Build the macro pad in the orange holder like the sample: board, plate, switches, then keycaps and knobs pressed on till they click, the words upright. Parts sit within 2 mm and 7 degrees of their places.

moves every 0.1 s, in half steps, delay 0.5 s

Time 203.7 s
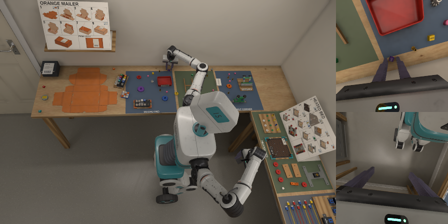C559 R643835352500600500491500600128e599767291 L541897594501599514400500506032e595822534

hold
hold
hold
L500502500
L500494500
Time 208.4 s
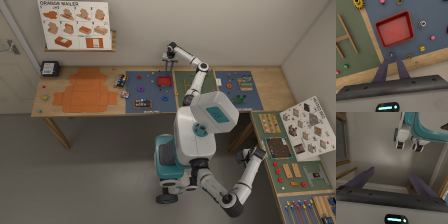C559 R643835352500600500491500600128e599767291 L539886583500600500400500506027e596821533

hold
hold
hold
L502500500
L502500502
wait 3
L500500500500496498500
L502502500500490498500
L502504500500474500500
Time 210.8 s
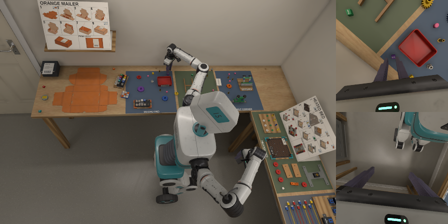C559 R643835352500600500491500600128e599767291 L539890582500600500462500408027e597822533

L500506498500418500500
L502508498500426500500
L500508498500442500500
L500510500500460500500
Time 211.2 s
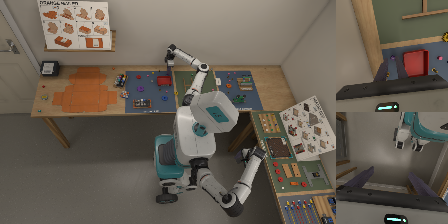C559 R643835352500600500491500600128e599767291 L539892582499600500526501403027e597823533

L500518500500480500500
L500526500500494500500
L500522500
L500514500
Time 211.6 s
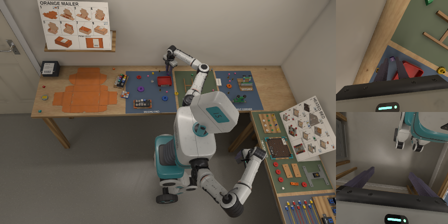C559 R643835352500600500491500600128e599767291 L539893581499600500575500434027e597824533

L500508500
L500504500
hold
hold
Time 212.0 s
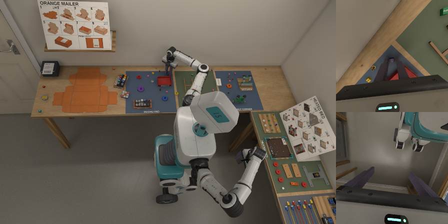C559 R643835352500600500491500600128e599767291 L539898581499600500584500445027e597825533

hold
hold
hold
hold
hold
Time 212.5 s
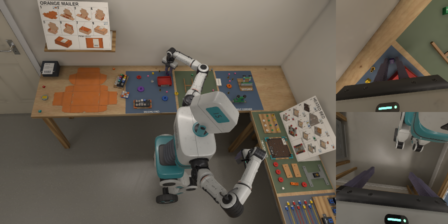C559 R643835352500600500491500600128e599767291 L539898581500600500583500445027e597825533

L500504500500500502473
hold
L500504500500500500500
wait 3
L498500500
L498490500e502492502
L500468500e504488499
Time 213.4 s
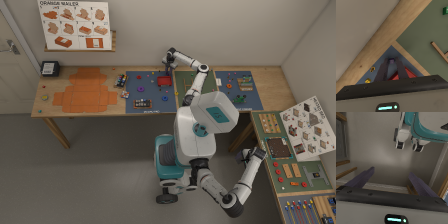C559 R643835352500600500491500600128e599767291 L540898581500600500584500445018e597825533

Re502498500 L502440498e504486499
L494430491500502500500
L486442478500506500500
L473462456500514500500
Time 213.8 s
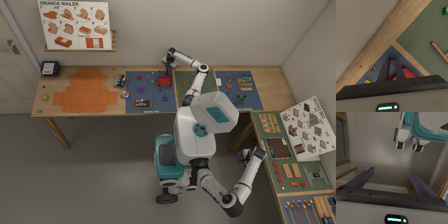C559 R643835352500600500491500600128e599767291 L539898581499600500584501445017e597824533

L460482430498522500500
L449496412498526500500
L440500399498528500500
L438500396498530500500
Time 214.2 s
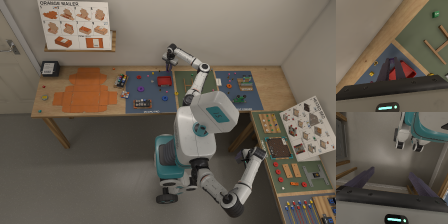C559 R643835352500600500491500600128e600767291 L538884578499600501582501443017e598821533

L437500394498532500500
L437500394498532500500
L436500396498532500500
L438502396498532498500
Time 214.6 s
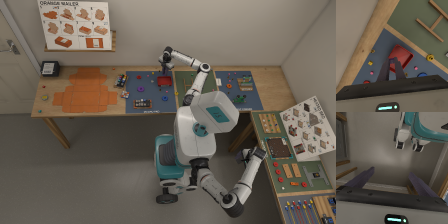C559 R643835352500600500491500600128e600767291 L527882560499600501570501429017e598821533

L437502394498532500500
L437500394498532500500
L438500396498532500500
L440500397498532500500
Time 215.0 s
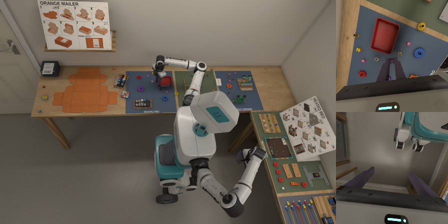C559 R643835352500600500491500600128e600767291 L513882537499600501551501414017e589821536

L443500405500530502500
L452502419500524502500
L465506444498518500500
L480514467498510500500
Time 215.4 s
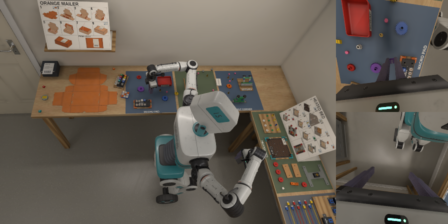C559 R643835352500600500491500600128e600767291 L499882514500600501529501404017e570822538

L492522487498504500500
L499520496
hold
L500502502
